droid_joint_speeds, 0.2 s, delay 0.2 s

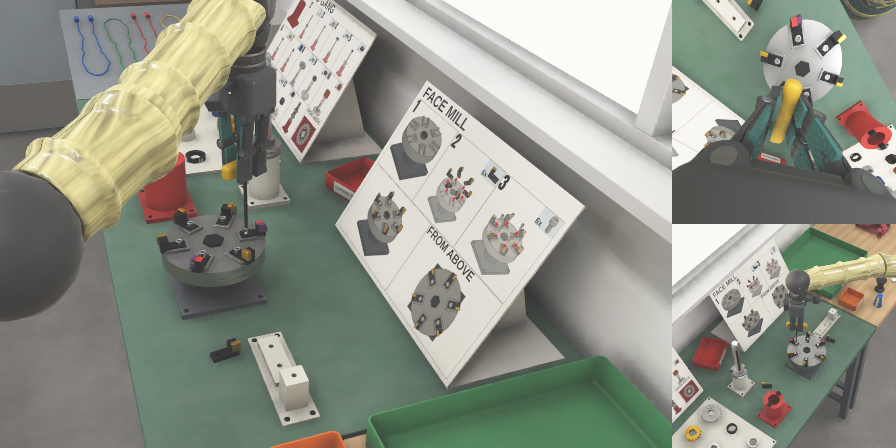R joints 111 24 84 79 108 97 -152, 828 -32 212, 0 0 -100, -46 89 0, 17. Torso joints 475. Camera 570 -916 700, 35 76 -54, 92 -39 5

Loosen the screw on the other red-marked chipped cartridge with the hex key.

[0.05, 0.01, 0.01, -0.02, 0.03, 0.05, 0.02, 1.00, 0.000]
